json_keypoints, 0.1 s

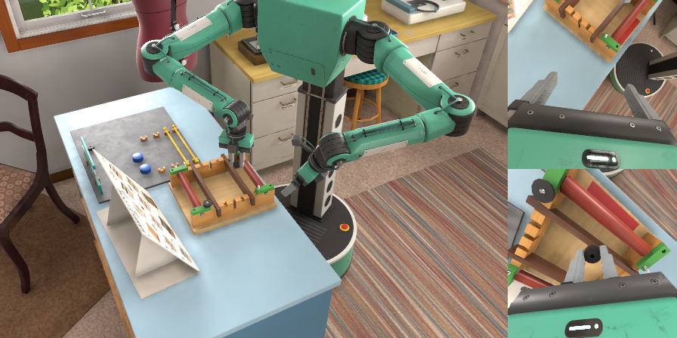R 489 -23 132, -1 0 -100, -27 96 0, 25. L 563 247 235, -3 -53 -85, -100 4 1, 110. Base. Camera 1602 760 1267, -64 -41 -65, -54 84 0
{"right": {"points": [489.5, -23.1, 252.4, 494.9, -44.9, 132.4, 482.7, -1.7, 132.4]}, "left": {"points": [566.9, 310.8, 336.8, 498.7, 249.5, 235.9, 628.2, 244.7, 234.5]}, "base": [0.0, 0.0, 0.000]}

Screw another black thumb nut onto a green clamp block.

{"right": {"points": [506.4, 26.9, 257.5, 510.0, 17.3, 137.5, 501.4, 35.4, 137.5]}, "left": {"points": [566.8, 311.0, 336.7, 498.6, 249.7, 235.7, 628.1, 244.9, 234.3]}}
